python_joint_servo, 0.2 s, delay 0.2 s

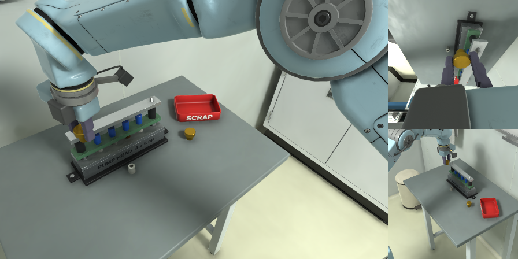R joints -15 53 11 63 -31 77 -104, 674 229 159, 0 0 -100, 95 31 0, 28. Torso joints 529. Camera 297 335 527, 50 -52 -69, -65 -75 8
arm.servo_j([-0.267, 0.927, 0.191, 1.093, -0.546, 1.340, -1.808])
arm.gripper.move(0.028)
torso.move(0.529)

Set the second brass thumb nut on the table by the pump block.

arm.servo_j([-0.359, 0.890, 0.029, 1.230, -0.355, 1.200, -1.030])
arm.gripper.move(0.019)
